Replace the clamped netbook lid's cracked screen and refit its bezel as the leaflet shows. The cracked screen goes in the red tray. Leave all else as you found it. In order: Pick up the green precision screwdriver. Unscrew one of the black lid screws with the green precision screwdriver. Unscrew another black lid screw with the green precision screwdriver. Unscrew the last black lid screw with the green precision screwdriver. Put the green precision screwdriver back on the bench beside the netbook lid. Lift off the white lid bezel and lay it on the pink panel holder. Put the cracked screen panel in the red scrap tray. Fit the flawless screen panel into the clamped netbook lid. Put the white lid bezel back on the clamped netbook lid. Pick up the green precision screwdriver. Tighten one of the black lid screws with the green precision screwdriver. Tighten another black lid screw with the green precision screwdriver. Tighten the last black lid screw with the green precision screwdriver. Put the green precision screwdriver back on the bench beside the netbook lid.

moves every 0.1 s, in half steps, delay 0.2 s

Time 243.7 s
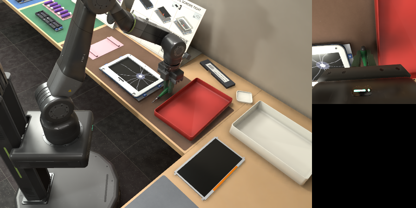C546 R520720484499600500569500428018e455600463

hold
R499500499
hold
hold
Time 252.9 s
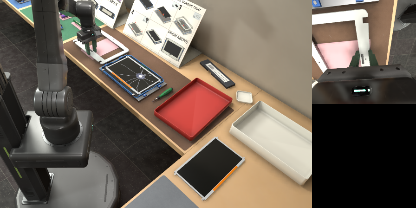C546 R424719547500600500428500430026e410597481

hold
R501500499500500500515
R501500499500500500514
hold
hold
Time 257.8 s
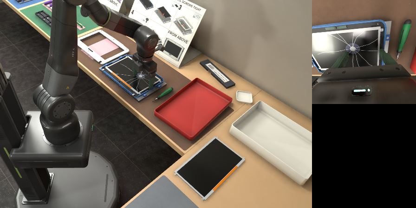C546 R491717496495600505570507429096e436593461

R497508500
R497508500
hold
hold
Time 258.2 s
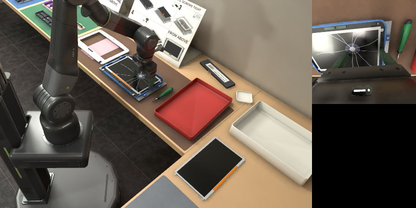C546 R491717495496600505570506428095e437593461

R497504503
R494502505
R494500505
hold
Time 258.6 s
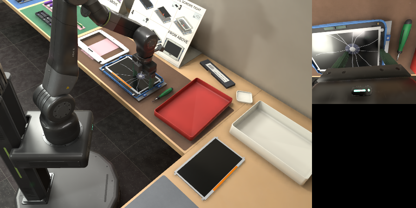C546 R491717496496600504570506428097e437593461

R494498503
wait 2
R494496503
R493492504501498501500
R491484503501492501500
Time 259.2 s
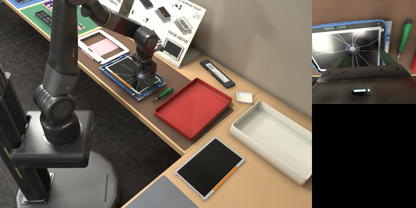C546 R491717496496600504570506429097e436593461

R490480498503484500500
R489480497509480497500
R489484497516480496500
R492486500521486494500
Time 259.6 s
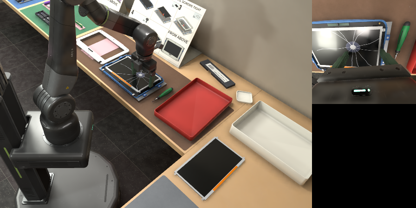C546 R490714495497600506576506436097e433592458

R493488501526492489500
R493492501526494487500
R493496501524494485500
R493496501526494484500
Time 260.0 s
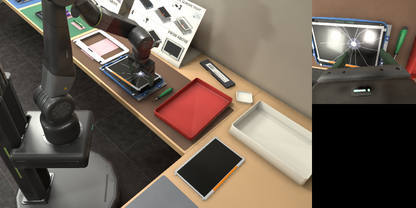C546 R490712494504597522582509443097e428589451

R491496503526494484500
R493496504523496487500
R496496504520500489500
R497494508517512498500
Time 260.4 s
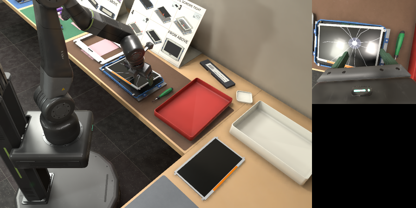C546 R490711494516591539584508447097e423588446

R498490513517524506500
R500488514515528510500
R500486514515526513500
R498478510516518517500
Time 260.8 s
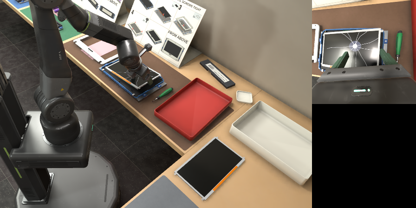C546 R490709495522586547575516436097e421588444

R496472507519508520500
R494468505521502522500
R493466504521500522500
R493464504522498520500
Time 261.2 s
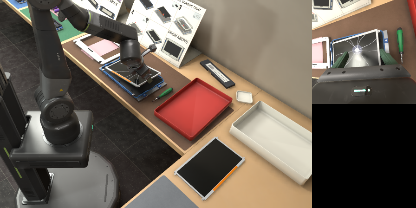C546 R491704496515582556565534432097e421588442

R493462504522498520500
R496458504522500520500
R496456504522500520500
R494452505519500518500
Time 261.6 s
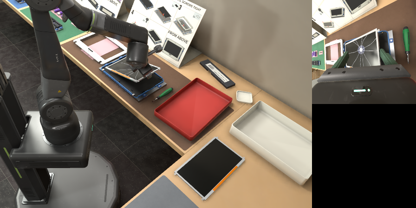C546 R490695497503573568559553440095e422588441

R490450510515500516500
R487450512508496514500
R484456515501492513500
R484468515492484515500
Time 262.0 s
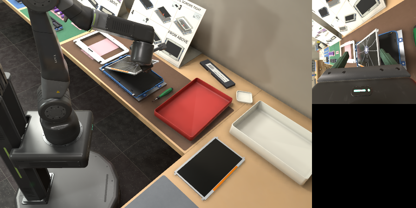C546 R488684499494565575552567447095e420587440

R484478512487478518500
R487488512484476518500
R488494511482476519500
R490502510482476519500
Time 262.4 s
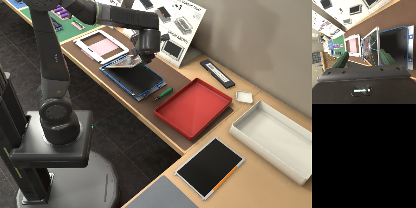C546 R485679502475570567551568448095e423588442

R493508507484476518500
R494508505485482514500
R496506504490488510500
R496502501497492506500
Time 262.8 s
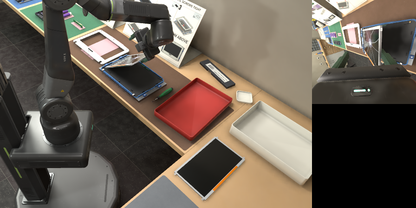C546 R484680503456573552551568447095e433590448

hold
hold
hold
hold
R499498499500500500460
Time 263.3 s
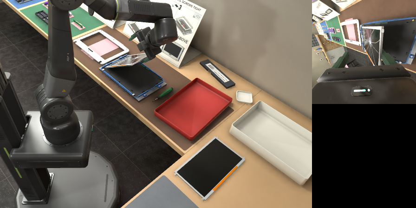C546 R483681504452573549551569448095e435590449

R499498499500500500460
R499500499500500500460
R499500499500500500460
R497500500500500500460
R499498501500500500460
R500498500500500500471
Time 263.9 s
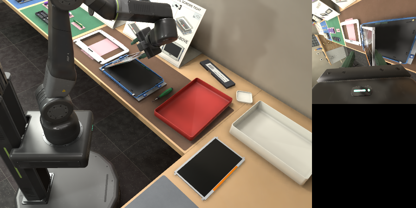C546 R483681503452573549551569448040e435590449

hold
hold
R499500499
hold
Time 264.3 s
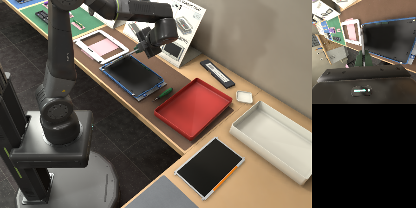C546 R483680504451572549551569449005e435591449

hold
R500496497
R500492497
R500482494499502499500
R502470490
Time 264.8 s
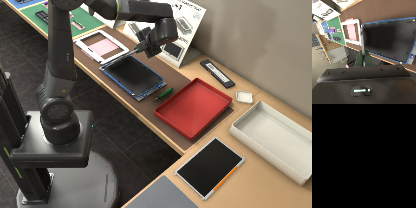C546 R483680503452573549551569448005e435590449

R503462477501508499500
R505458465500514500500
R507458444501520501500
R513464427501526501500
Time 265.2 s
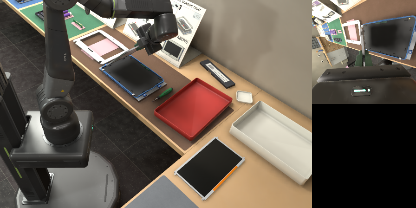C546 R484672499455573551548568445005e429589445

R520474407501536501500
R527486395500544500500
R537496391500552500500
R550502392500558500500
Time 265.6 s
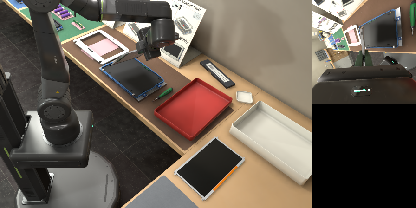C546 R489667479471573562531569434005e420587438

R569506402500562500500
R584508418499566501500
R601508438500568503500
R612506458501568501500
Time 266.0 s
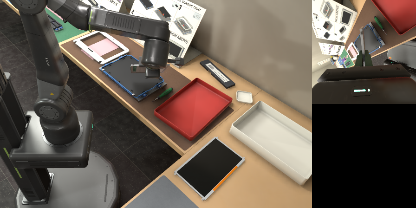C546 R504668457503573568497568427005e418587436

R615506476501564499500
R611506492501556499500
R593504503501544499500
R575502506501534499500
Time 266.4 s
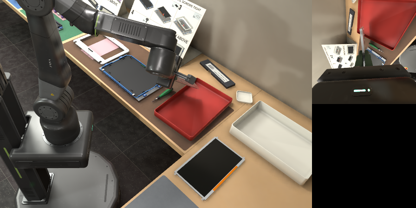C546 R528669451534573560463569437005e425588435

R549502508501524499500
R531500507503514497500
R515498505
hold
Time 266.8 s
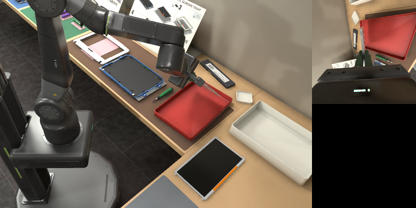C546 R540670452545572553453569445005e429589436

hold
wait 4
R497498503
hold
hold
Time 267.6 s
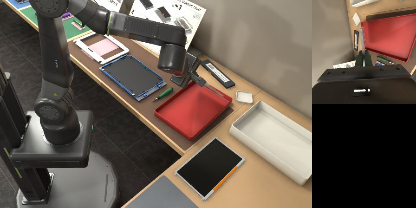C546 R541670452545572553452570446005e430589436

hold
R504504504
R510512513
R516524520501502499500
R518532522
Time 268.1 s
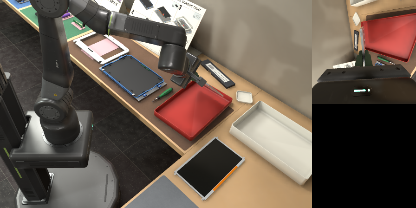C546 R542672454545572553452570446005e432589436

R512538516
R507536507
R501530501
R499522501
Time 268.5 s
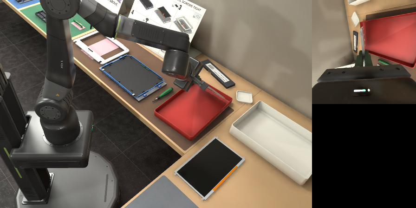C546 R546680457546572552452570447005e438591437

R497512500
R497504500
R497502500
R497500500499500501500
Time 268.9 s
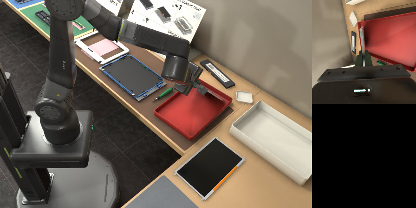C546 R546684457547571553453570447005e440591437

hold
hold
R499500501499500501521
hold
hold
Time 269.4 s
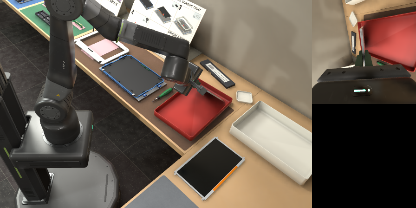C546 R546684457547571553453570447005e440591437

hold
hold
hold
R495496494
R489494488
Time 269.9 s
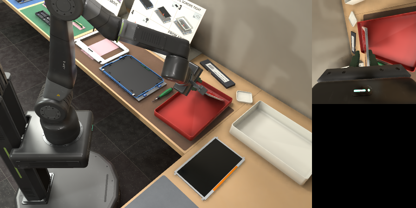C546 R546684457546572552452570447026e440591437

R481500480
R473514471
R468536467
R470554468
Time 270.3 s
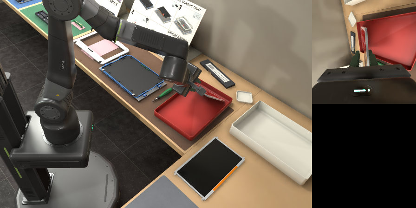C546 R544684455546572552452570447026e438591436

R473566471
R474572472499500501500
R478574477494500505500
R482574481491500508500
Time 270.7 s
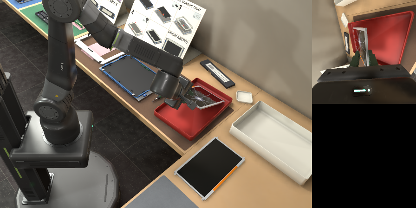C546 R536697447546572552452570447026e443592433

R485568487485500514500
R488558490478500521500
R489540491470500526500
R489524491465500530500
